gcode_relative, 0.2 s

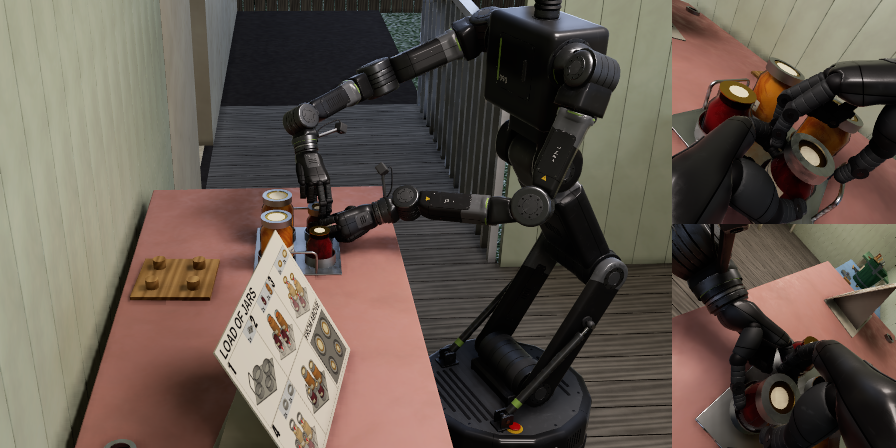R 570 -55 93, -1 -1 -100, 7 100 -1, 66, tips 15 6 124, 23 87 126, 6 87 126, -10 41 66, -21 39 60. L 566 -46 51, 49 -77 -41, -84 -54 0, 55, tips 15 -11 124, 24 -82 126, 6 -81 125, -10 -43 56, -22 -42 51. Base. Camera 1291 1799 1026, -34 -83 -44, -93 38 1

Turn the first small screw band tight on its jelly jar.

T1 G91 G1 X-0.1 Y1.1 Z0.6 A0.6 B-0.3 C6.6 S66.2
T2 G91 G1 X0.1 Y0.4 Z0.0 A0.0 B0.0 C0.0 S40.6
